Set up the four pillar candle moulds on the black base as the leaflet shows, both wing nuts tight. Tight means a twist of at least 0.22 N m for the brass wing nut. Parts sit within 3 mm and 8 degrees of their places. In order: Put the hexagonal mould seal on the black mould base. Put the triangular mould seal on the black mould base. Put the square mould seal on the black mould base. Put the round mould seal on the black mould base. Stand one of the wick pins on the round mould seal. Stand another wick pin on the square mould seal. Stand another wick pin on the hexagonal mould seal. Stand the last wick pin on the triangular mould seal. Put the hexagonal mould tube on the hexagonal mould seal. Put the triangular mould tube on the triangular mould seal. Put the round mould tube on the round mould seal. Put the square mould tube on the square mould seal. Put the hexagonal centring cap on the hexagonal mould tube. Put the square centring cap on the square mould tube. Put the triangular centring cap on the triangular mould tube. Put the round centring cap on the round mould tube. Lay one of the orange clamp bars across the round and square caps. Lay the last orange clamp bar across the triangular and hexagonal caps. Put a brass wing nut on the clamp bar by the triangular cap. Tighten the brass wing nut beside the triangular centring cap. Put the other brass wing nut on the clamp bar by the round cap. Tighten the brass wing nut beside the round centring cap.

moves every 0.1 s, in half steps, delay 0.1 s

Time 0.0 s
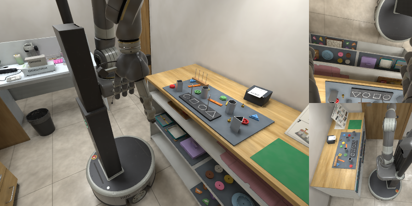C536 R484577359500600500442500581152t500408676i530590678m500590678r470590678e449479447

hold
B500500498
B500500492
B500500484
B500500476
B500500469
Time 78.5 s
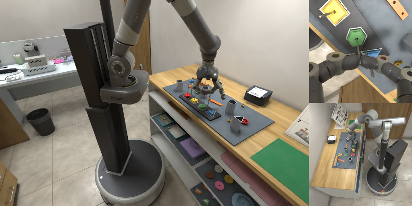C536 R574623444509600498598491481000t500487658i530594676m500508659r470594677e497485439

R500514500
R498512499
hold
R500502500
hold
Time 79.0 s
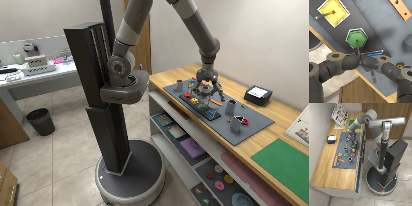C536 R574626444509600498598491481000t500487658i530594676m500508659r470594677e499486439

hold
Rt500503499m500496498
R500500500t500501499m500498499
Rt500499500m500501500
Rt500498500m500502500
Rt500496500m500503500
Rt500495500m500504500
Rt500493500i500514493m500508500r500515492
Rt500495500i500517491m500507500r500519489
Ri500520488r500519488
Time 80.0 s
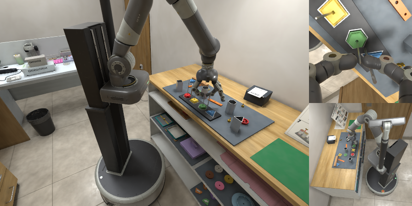C536 R574626444509600498598491481009t500481658i530597675m500514660r470598675e500486439

Rt500499500i500514490r500515489
R500496500i500511492r500511492
R500486500i500508494r500508494
R502474504r500505496
R504464517i500503497
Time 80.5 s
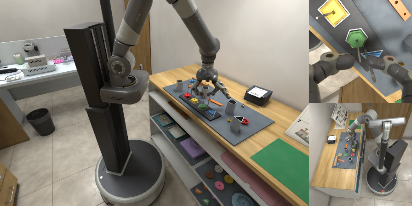C536 R574625444509600498598491481017t500479658i530621660m500519660r470622659e499485439

R511462533
R519472555
R524488578
R532498598i500501500
R537500608
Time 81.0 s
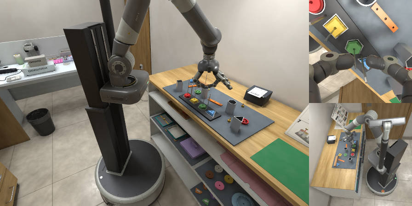C536 R578617456509600498598491481017t500479658i530624657m500519660r470624657e497485443

R538500613
R537500615
R535502613
R536502612
R538500610
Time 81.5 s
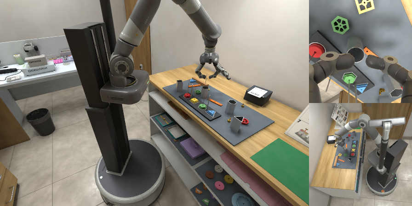C536 R588617487508600497598491481017t500479658i530625657m500519660r470624657e509492454

R536500603
R529502590
R523504569
R514510546
R509514526e518516507
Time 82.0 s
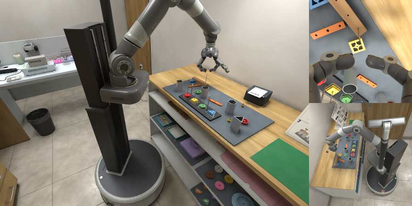C536 R596618513508600497598492481017t500479658i530625657m500519660r470624657e518502467

Re510508498
hold
hold
hold
R497516500502500501500
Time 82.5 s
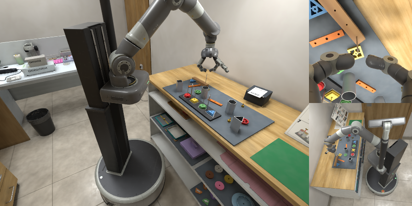C536 R598620517509600498598491481017t500479658i530625657m500519660r470624657e520504468

R496528499
R497532500
R499528502
R500522500
R500516500
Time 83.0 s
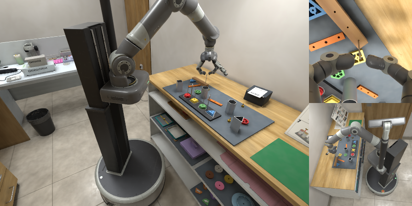C536 R597626517508600498598492481017t500479658i530625657m500519660r470624657e522506469

R498510499
hold
hold
hold
Rt500504500m500496500
R500502500t500505500m500495500
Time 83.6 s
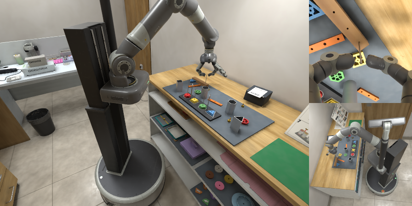C536 R597629517508600498598492481016t500479658i530625657m500518660r470624657e523507469

Rt500505500m500495500
R500502500t500504500m500495500
Rt500503500m500495500
Rt500504500m500495500
Rt500504500m500495500
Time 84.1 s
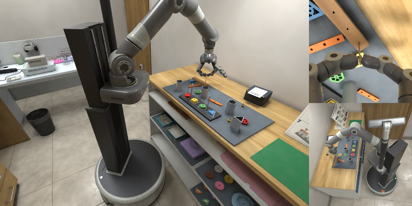C536 R597629517508600498598492481003t500485658i530625657m500511660r470624657e523507470

Rt500501500m500499500
Rt500500499i500499501m500497498r500499501
Rt500502498i500496504m500494496r500494505
R500498500t500503497i500491508m500493496r500493506
R500488500t500504498i500491507r500492506
R500474500i500492506r500492506
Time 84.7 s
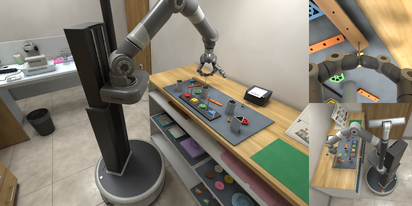C536 R597629517508600498598492481000t500486657i530619662m500508660r470619662e523507470

R500454497i500492506r500492506
R498436493i500492505m500494497r500492505
R497424479i500492505r500492505
R492424459500498500500i500494504r500492505
R490440434500496500500i500493504r500492505
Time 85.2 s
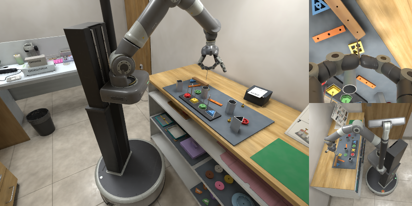C536 R596613513509600499598491481000t500486657i530606671m500508660r470607670e518501466

R486462415500494503500i500495503r500492504
R483480399500494503500
R482494391499494502500
R481500387499494502500i500499500r500497501
R481500389500494503500
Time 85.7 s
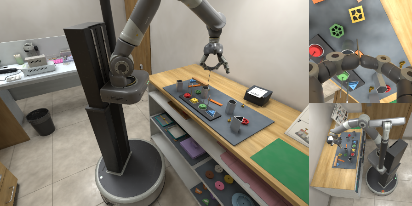C536 R592606487508600499599492487000t500486657i530601674m500508660r470597675e508491454

R481500389500494503500
R482500388499494502500i500497501
R481500387499494502500
R481500389499494502500i500496502
R481508389499496502500
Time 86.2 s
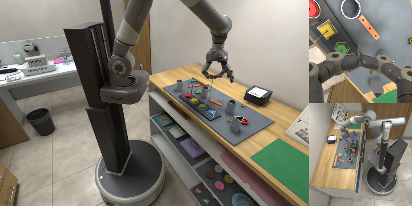C536 R587606456507600500599493493000t500486657i530597675m500508660r470595676e499486443

R481518392499496502500
R485534406499496502500
R488546424499496502500
R490542447
R493528468500498500500
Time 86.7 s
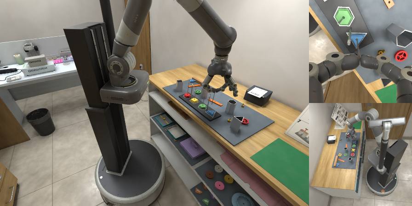C536 R582614431506600500600494497000t500486657i530595676m500508660r470595676e498486434

R496512486
hold
R502500501
hold
R500502500
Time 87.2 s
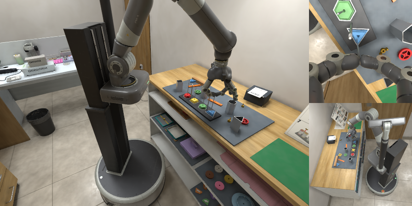C536 R582616428506600500600494498000t500486657i530595676m500508660r470595676e500487433

R503508500498500499500
R507516501
R506520500
R501518498
R500514500
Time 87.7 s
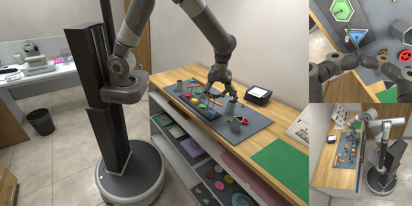C536 R583620428507600500600493498000t500486657i530595676m500508660r470595676e502488432

R500512500
R500510500
R500510500
R500510500
R500512500
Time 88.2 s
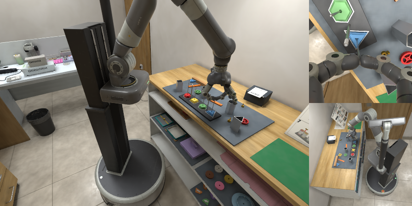C536 R583623428507600500600493498000t500486657i530595676m500508660r470595676e504489432

R498514499
R498514499
hold
hold
hold
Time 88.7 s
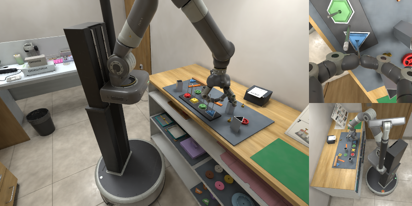C536 R583626428507600500600493498000t500486657i530595676m500508660r470595676e506490432

R500500500
Rt500503499m500495498
Rt500501499m500498499
R500502500t500499500m500501500
Rt500498500m500502500
R500500500t500496500m500503500
Rt500495500m500504500
Rt500493500i500514492m500509500r500514493
Rt500496500i500520488r500520489
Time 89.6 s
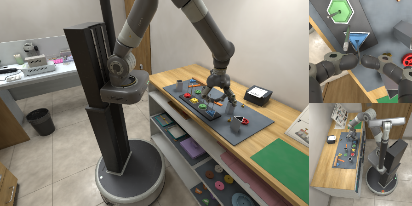C536 R583626428507600500600493498005t500483658i530595676m500512660r470595676e506490432

Ri500520487m500505500r500519488
Ri500515490r500515489
Ri500510492r500511492
R500494500t500493501i500507495m500507500r500507494
R500484500t500485501m500516500r500503497
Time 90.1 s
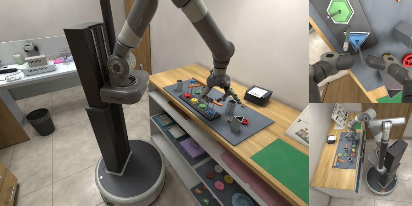C536 R583626428507600500600493498017t500479657i530621660m500519660r470621660e506490432

R502470501t500485501r500502498
R507458501t500490500i500501499r500505496
R520458504500494500500
R540470508500488503500r500503497
R563488512500484506500
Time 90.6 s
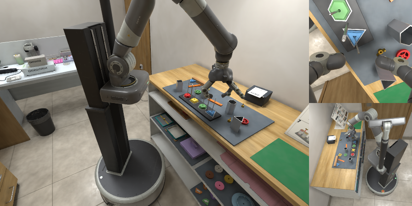C536 R585618428507600500600493500047t500464658i530624657m500534660r470624658e503488433

R584508516499478507500
R586528515499476507500
R579546515499478504500
R562546510499482502500
R540534508500488500500
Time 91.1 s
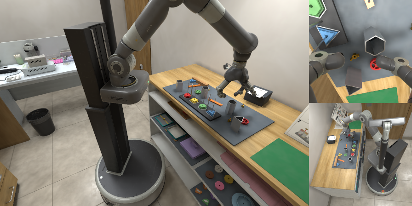C536 R606622432501600500598499520048t500463658i530624657m500535660r470625657e521501431

R519518506
R506508502500498497500
hold
hold
R498498499500500500500
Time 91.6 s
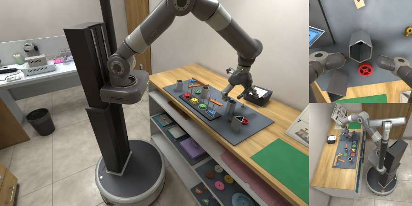C536 R612627434501600500597499526048t500463658i530624657m500535660r470625657e527506431

hold
hold
R500514500
R500530500
R500534500
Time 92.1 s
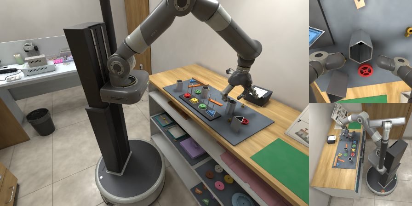C536 R611629433501600500597499526048t500463658i530624657m500535660r470625657e527506431

R500530500
R500522500
R500516500
R500508500
hold
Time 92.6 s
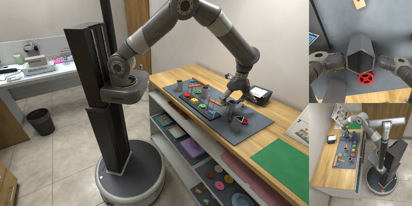C536 R612635433501600500597499526048t500463658i530624657m500535660r470625657e530510430

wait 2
R498502499t500505500m500495500
hold
R500502500m500495500
R500502500t500506500m500495500
Rt500501500m500499500
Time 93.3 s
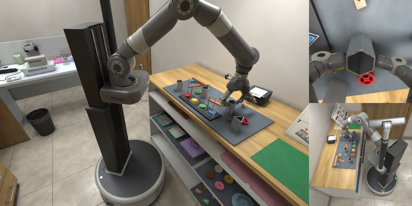C536 R611636433501600500597499526040t500467658i530624657m500531660r470625657e530510430

R500500500t500503499i500498502m500495498r500497502
Rt500505498i500493506m500490496r500493506
R500500500t500507497i500493506m500487495r500493506
Ri500492506r500492506
Rt500508497i500492506r500492506
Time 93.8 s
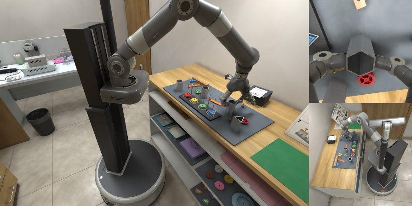C536 R611636433501600500597499526037t500469658i530618662m500529660r470618662e530510430

R500496500i500492506r500492506
R500488500i500492505r500492505
R500476500i500492505r500492505
R497454500500498500500i500492505r500492505
R490434502i500492505r500492505
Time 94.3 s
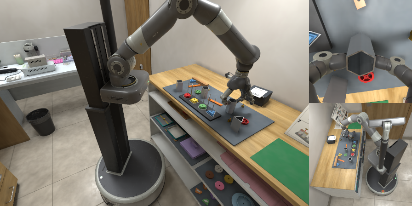C536 R611632433501600500597499526036t500469658i530606671m500529660r470606671e529509430

R472416508500494500500i500493503r500492504
R452406514500490500500
R428406520500488503500i500497501r500496501
R408414525500484503500i500497501r500497501
R401432527500482503500
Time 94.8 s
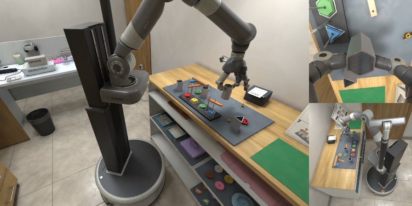C536 R598608437501600500594499534036t500469658i530597675m500529660r470596676e513494433

R400454525500482503500
R414480524500484503500
R432500518500488503500
R457514511500492503500
R478520505500496503500
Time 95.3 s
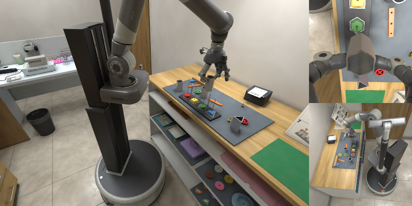C536 R576601443501600500588499548036t500469658i530595676m500529660r470595676e490482437

R492514504
hold
hold
hold
R498504499500498500500
R498512499
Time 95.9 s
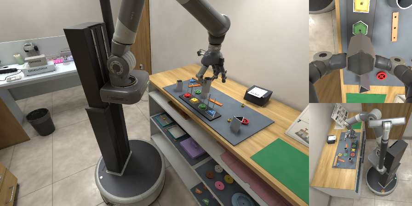C536 R574603444500600500587500548036t500469658i530595676m500529660r470595676e490482437

R498518499
R500526500
R500544500500500497500
R498560499
R498566499
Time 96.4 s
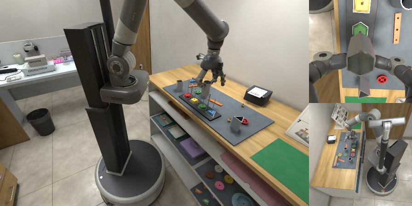C536 R574610444501600500587499549036t500469658i530595676m500529660r470595676e493483436

R500566500
R500556500
R500540500
R500526500
R500518500
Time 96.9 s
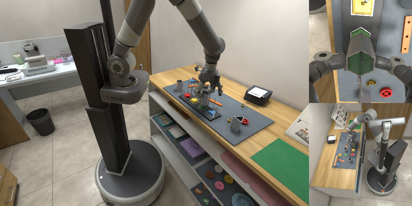C536 R574626443501600500587499549036t500469658i530595676m500529660r470595676e503488435

R498512499
R498508499
R500508500
R500506500
R500504500
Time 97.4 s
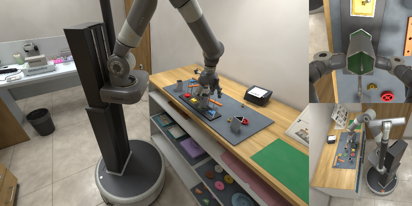C536 R574630443501600500587499549036t500469658i530595676m500529660r470595676e505489435

hold
hold
hold
R500500500t500504499m500494498
Rt500500501m500499500
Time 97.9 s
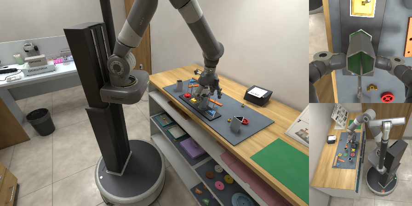C536 R574631443501600500587499549036t500469658i530595676m500529660r470595676e506489435

Rt500498500m500501500
Rt500497500m500502500
R500500500t500496500m500503500
Rt500496500m500504500
Ri500505498r500505497
Ri500517491r500517491
